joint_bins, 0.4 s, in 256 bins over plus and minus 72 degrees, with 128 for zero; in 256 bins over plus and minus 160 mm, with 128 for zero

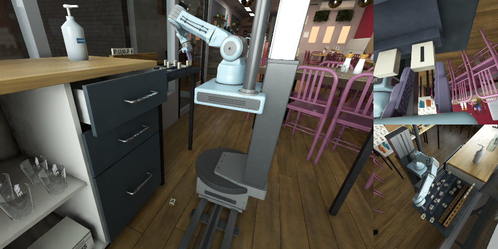R joints 8 65 -65 77 8 95 78, 465 -390 871, -38 -2 -93, 6 -100 0, 31. Torso joints 453. Base. Camera -127 988 982, 37 -83 -42, -91 -42 3

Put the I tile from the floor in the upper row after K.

128 126 128 127 125 130 127 74 128 128 128 128
